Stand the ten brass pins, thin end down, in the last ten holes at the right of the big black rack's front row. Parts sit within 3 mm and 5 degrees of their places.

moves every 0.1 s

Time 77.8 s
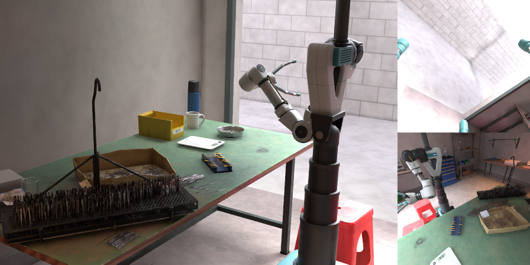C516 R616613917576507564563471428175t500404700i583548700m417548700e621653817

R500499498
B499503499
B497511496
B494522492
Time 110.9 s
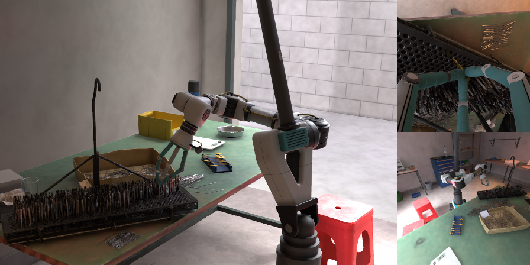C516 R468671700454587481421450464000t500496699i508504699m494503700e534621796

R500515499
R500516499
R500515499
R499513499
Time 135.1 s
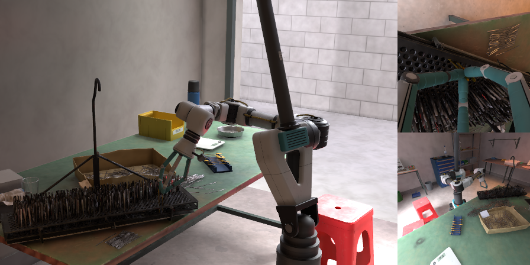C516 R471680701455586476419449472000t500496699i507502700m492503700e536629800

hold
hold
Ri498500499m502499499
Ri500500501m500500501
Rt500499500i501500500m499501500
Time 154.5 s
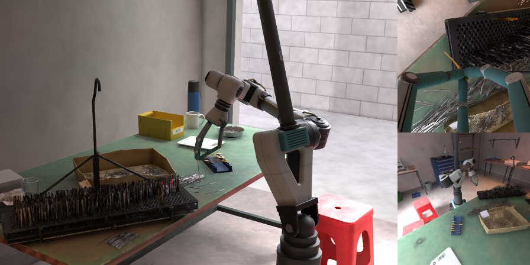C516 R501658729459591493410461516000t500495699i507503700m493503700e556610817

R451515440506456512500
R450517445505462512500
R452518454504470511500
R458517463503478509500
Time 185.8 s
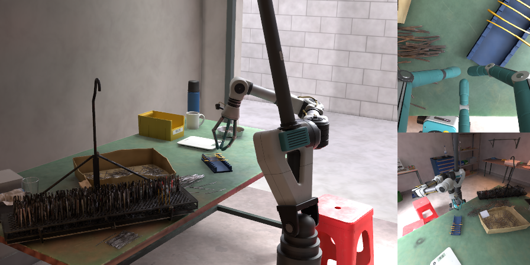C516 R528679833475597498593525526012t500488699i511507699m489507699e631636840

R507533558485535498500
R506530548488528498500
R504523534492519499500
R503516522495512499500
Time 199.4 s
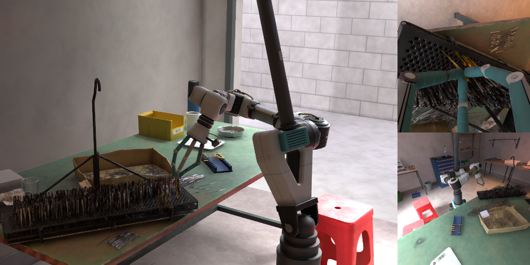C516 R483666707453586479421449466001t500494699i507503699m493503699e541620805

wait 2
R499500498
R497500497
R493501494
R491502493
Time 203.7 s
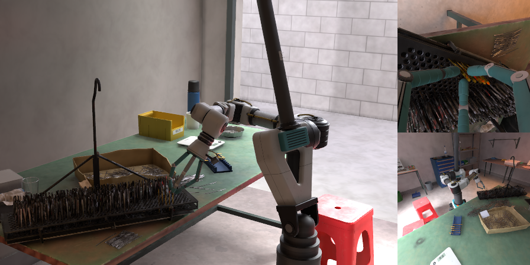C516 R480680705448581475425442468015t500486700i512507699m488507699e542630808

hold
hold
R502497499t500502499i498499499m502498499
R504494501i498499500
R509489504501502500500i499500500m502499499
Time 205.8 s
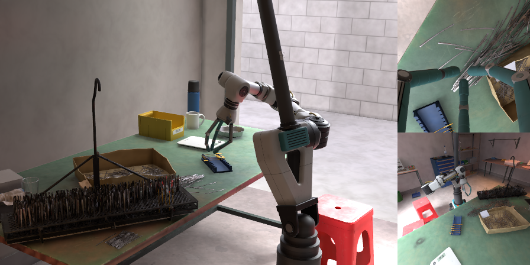C516 R517666785467594511418466547013t500487699i511507699m490506699e596622838

R513509580493522498500
R512511581492522499500
R511514581491521499500
R510517580490521499500e546518499
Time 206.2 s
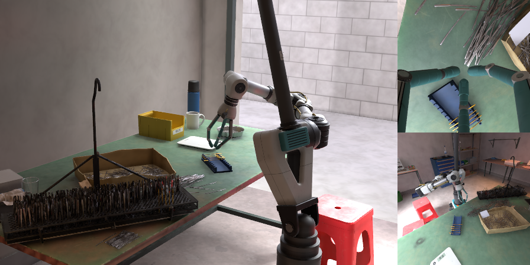C516 R521670812471595509432473568013t500487699i511507699m490506699e615630841

R509520580489520498500
R508524579488520498500
R508527577487520499500
R508531574487519499500
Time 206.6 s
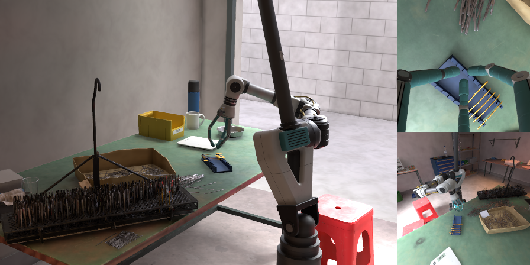C516 R523678838474597500449487585013t500487699i511507699m490506699e625635841

R507533568488517499500
R505533558490514498500
R504529547493511498500
R502522533495508499500
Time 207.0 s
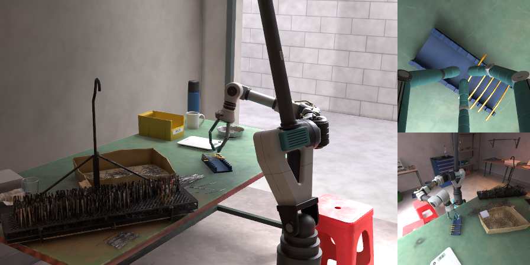C516 R525689857476597492463499593013t500487699i511507699m490506699e626640840

R502515521
R501508511499503500500
R500503504
hold
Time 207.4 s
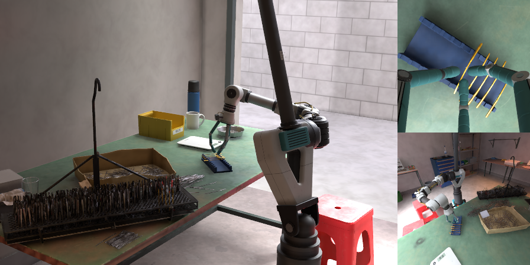C516 R525693861476597491466500594013t500487699i511507699m490506699e626642840

hold
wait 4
R500497499
hold
hold
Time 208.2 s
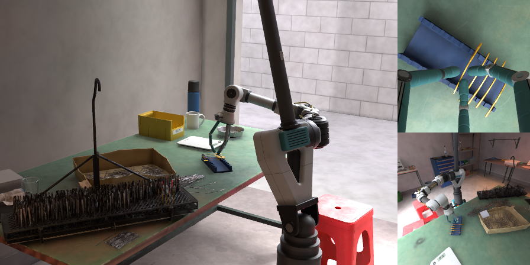C516 R525692861476597491466500594013t500487699i511507699m490506699e625642840

hold
hold
R498501498501500497500
R495503499503500493500
R491508499505500487500
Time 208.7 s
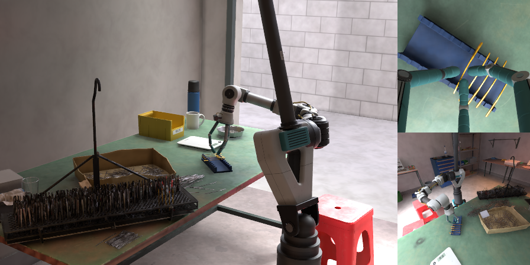C516 R525693861480598493466500594013t500487699i511507699m490506699e624642841

R488512500506500483500
R489515500506500483500
R492516500505500486500
R496515499504500491500
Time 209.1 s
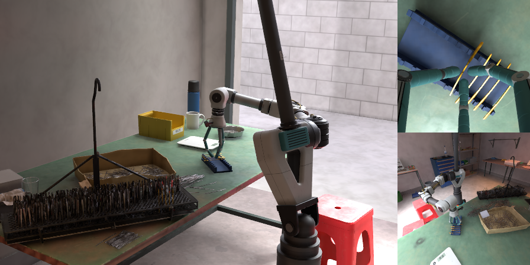C516 R523699862498600499466500594013t500487699i511507699m490506699e611639841

R498513499
R500509499
R500505499
R500502498
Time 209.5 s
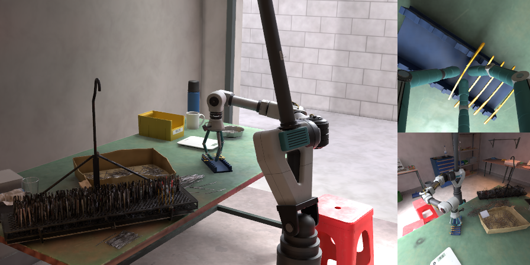C516 R523702862500600500466500594013t500487699i511507699m490506699e609640841

hold
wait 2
Rt500501501i499499501
Rt500503501i497498501m503498501
Rt500504500i496497500
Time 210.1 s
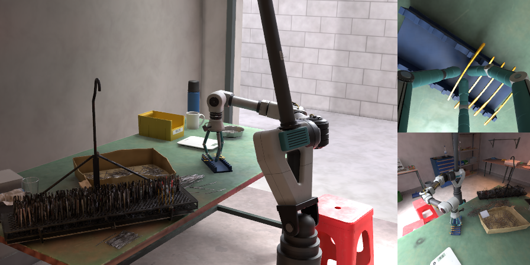C516 R522702862500600500466500594009t500489700i510506700m491505700e609641841

Rt500506500i495497500m504498501
Rt500505500i495497500m505497500
Rt500499500i495497500m505496500
Rt500503499i497498499m503497499
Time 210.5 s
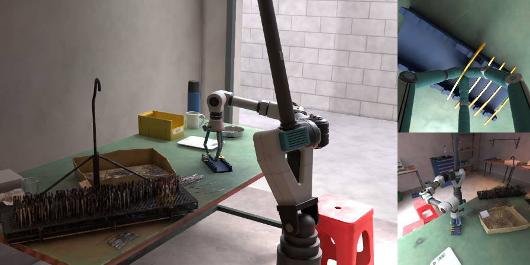C516 R522702862500600500466500594003t500490700i506504701m494503701e609641841

Ri498498498m502498498
R500498499
R500496499
R500493499
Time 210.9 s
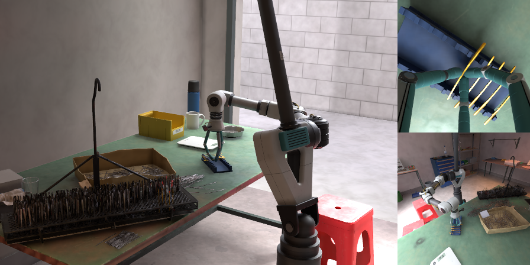C516 R522702862500600500466500594003t500491700i506504700m494504700e609640841

R500489499
R500487499
R500487499499499500500
R500489499
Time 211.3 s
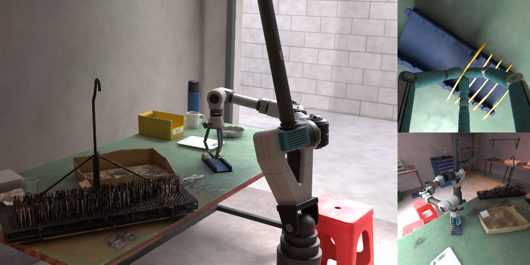C516 R522698862500600500466500594003t500491700i506504700m494504700e608639841

R500492499
hold
hold
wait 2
R501499498501507500500
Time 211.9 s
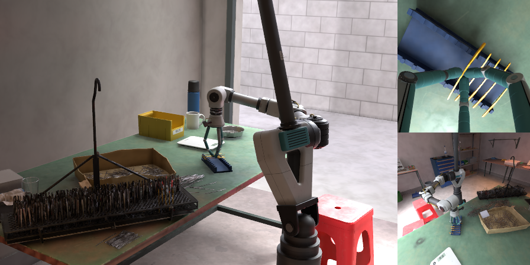C516 R522697862500600499465501594003t500491700i506504700m494504700e608638841

R501499497501516500500
R502499496500532500500
R503498494500545500500e505500500
R504498493500556500500
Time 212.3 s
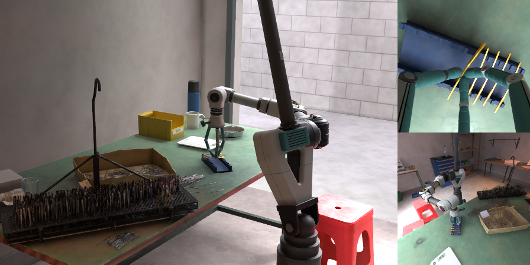C516 R523697862500600499494501600003t500491700i506504700m494504700e609639841

R505498492501562500500
R505499492500565500500
R505499492500567500500
R505498492500567500500
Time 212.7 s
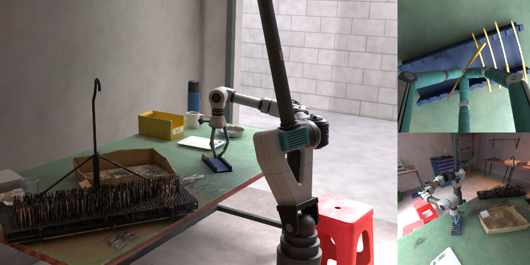C516 R525697860500600500561500579003t500491700i506504700m494504700e611639841

R504498492500567499500
R504498492500567499500
R504499492500567499500
R505499492500567500500
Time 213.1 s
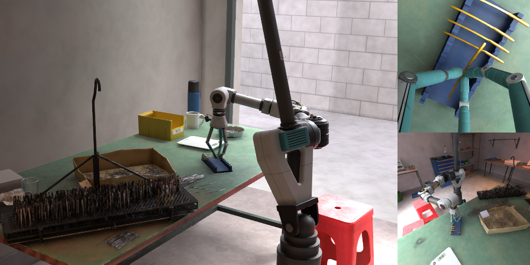C516 R526697857501600500599499515003t500491700i506504700m494504700e612640841

R505499492501567500500
R505498492501567500500
R505498492500567500500e505501500
R505499492500565500500
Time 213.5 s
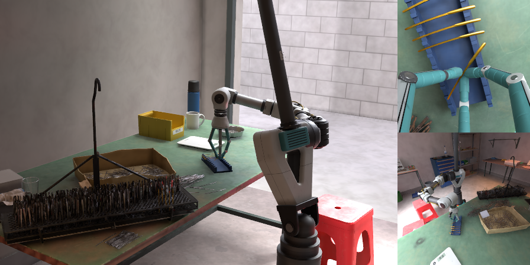C516 R528697855500600500582500442003t500491700i506504700m494504700e614641841

R504501493500560500500
R503505494500548499500
R502508495500534500500
R501510497500519500500
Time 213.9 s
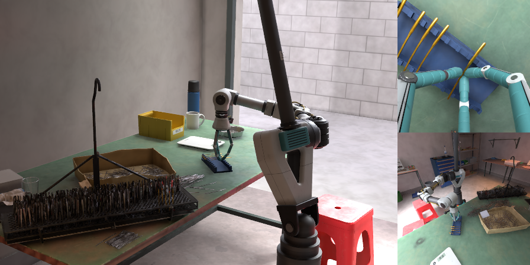C516 R529699853500600500536500407003t500491700i506504700m494504700e616642841

R501509498500509500500
R500507498
R500504498t500503499
R500502499t500501499i500499499m500499499
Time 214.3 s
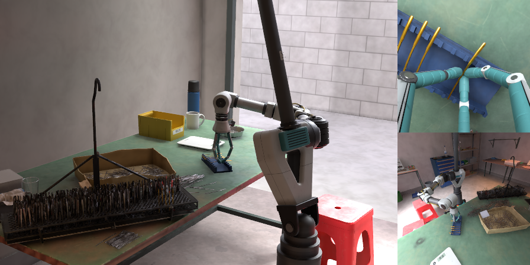C516 R529702853500600500528500404003t500491700i506504700m494504700e616644841

R500500499t500498500i503501500m497501500
Rt500497500i505502500m495502500
Rt500497499
hold
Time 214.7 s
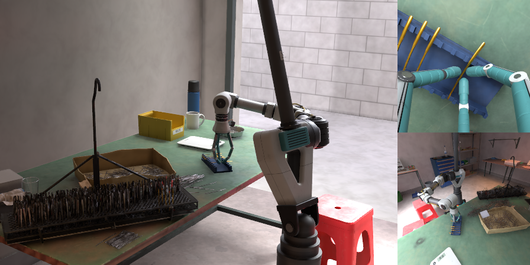C516 R529702853500600500528500404011t500488700i510506699m490506700e616644841

Rt500499500
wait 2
R500495499
R500491499
R502486499502495503500
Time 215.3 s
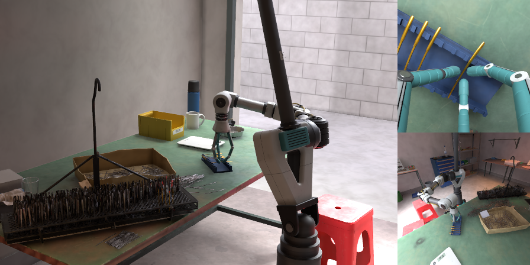C516 R529701853500600500529500404012t500487700i511506699m489506700e616643841

R504484498504489506500
R509486499507479512500
R513490500509469517500
R517495501512461522500
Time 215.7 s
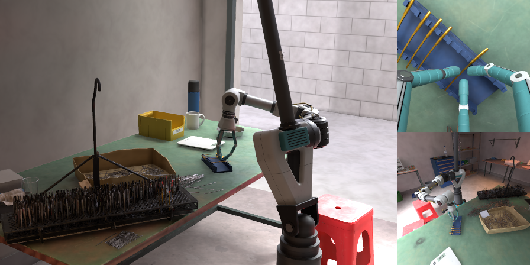C516 R531697854486599505551512415013t500487700i511506699m489506700e626643840

R519498502513456524500
R519499502514454526500
R519500503514453526500
R518500504514453526500
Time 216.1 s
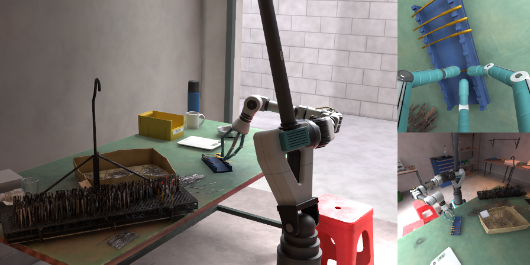C516 R535697855455589503579541454013t500487700i511506699m489506700e651646834

R517500505514454526500
R516501507515456525500
R515502508514458525500
R512505507512466521500
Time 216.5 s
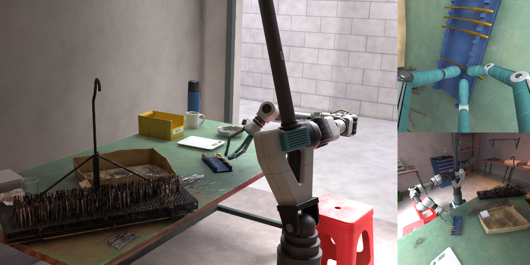C516 R539697856434574487574567501013t500487700i511506699m489506700e666647826

R509509505509474516500
R505512502506484510500
R502512500e499504500
R500510499
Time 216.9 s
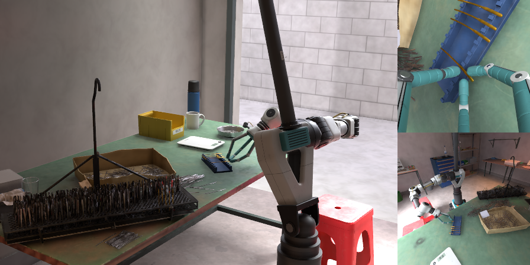C516 R541700857429567479564574518013t500487700i511506699m489506700e668649824

hold
R500502498
hold
hold
hold
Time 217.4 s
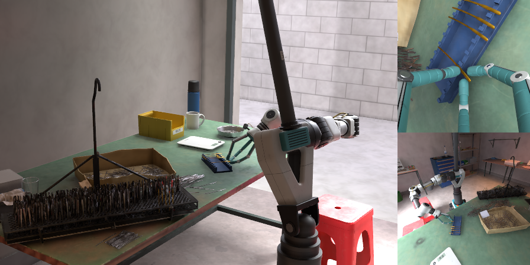C516 R541702857429567479564574519013t500487700i511506699m489506700e668649824

R499499499
R499499499500501500500t500503500i498499500m503498500
Rt500506500i496498500m505497500
hold
Rt500506500i496498500m505497500
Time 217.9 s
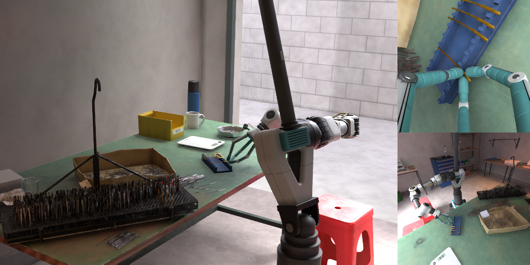C516 R540702857429567479564574518004t500493700i508505700m493504700e668649824

Rt500501499i499499499m502499499
R500498499t500501499i497499499m504499498
R500497499m503499498
R500495499i497499499
